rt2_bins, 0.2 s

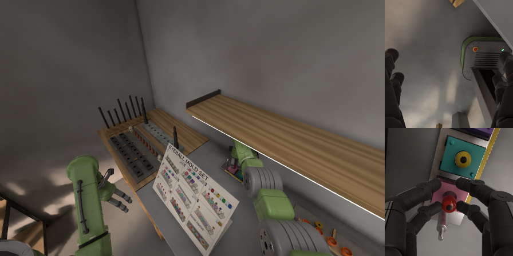R 678 -232 71, -5 -13 -99, -91 40 0, 18, tips 18 -17 146, 18 17 147, -18 17 147, -18 -17 146. L 370 380 137, 0 0 -100, 0 -100 0, 126, tips 18 74 147, 18 -74 147, -18 -74 147, -18 74 147. Base. Camera 121 7 753, 80 6 -59, 7 -100 0

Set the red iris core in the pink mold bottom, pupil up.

0 127 128 122 128 128 128 219 128 128 128 128 128 128 128 128 128 128 128 128 128 128 128 128 128 128 0 128 128 128 128 128 128 128 128 128 128 128 128 128 128 128
